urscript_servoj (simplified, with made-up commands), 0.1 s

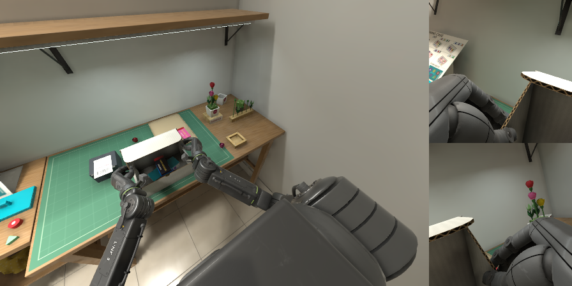R joints 6 23 -27 110 -40 -48 123, 570 -174 174, 82 40 -42, 53 -80 28, 0, tips 17 33 104, 19 48 106, 6 44 105, -9 36 47, -18 35 43. L joints 13 13 -41 104 -50 -59 126, 570 68 173, 82 -39 -43, -53 -80 -29, 0, tips 15 -34 103, 16 -48 106, 4 -44 105, -10 -43 101, -23 -41 92. Torso joints 792. Base. Head -33 47. Camera 117 -45 662, 57 -37 -73, -55 -84 0
right: servoj([0.0977, 0.4070, -0.4751, 1.9278, -0.6965, -0.8389, 2.1499])
right: rq_move(255)
right: set_thumb([0.017, 0.033, 0.104])
right: set_index([0.019, 0.048, 0.106])
right: set_middle([0.006, 0.044, 0.105])
right: set_ring([-0.009, 0.036, 0.047])
right: set_little([-0.018, 0.035, 0.043])
left: servoj([0.2272, 0.2293, -0.7189, 1.8217, -0.8725, -1.0348, 2.2038])
left: rq_move(255)
left: set_thumb([0.015, -0.034, 0.103])
left: set_index([0.016, -0.048, 0.106])
left: set_middle([0.004, -0.044, 0.105])
left: set_ring([-0.010, -0.043, 0.101])
left: set_little([-0.023, -0.041, 0.092])
set_torso([0.792])
set_base([0.000, 0.000, 0.0000])
set_head([-0.5804, 0.8208])

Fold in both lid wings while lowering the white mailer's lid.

right: servoj([0.0137, 0.3639, -0.4516, 1.8345, -1.0283, -0.6787, 2.3713])
right: set_thumb([0.012, 0.053, 0.095])
right: set_index([0.017, 0.034, 0.101])
right: set_middle([0.004, 0.037, 0.101])
right: set_ring([-0.009, 0.036, 0.046])
right: set_little([-0.018, 0.034, 0.043])
left: servoj([0.1827, 0.2499, -0.7637, 1.7355, -1.1096, -0.9673, 2.4048])
left: set_thumb([0.012, -0.050, 0.097])
left: set_index([0.016, -0.034, 0.100])
left: set_middle([0.004, -0.041, 0.103])
left: set_ring([-0.010, -0.042, 0.101])
set_base([0.000, 0.000, 0.0001])
set_head([-0.5778, 0.8203])
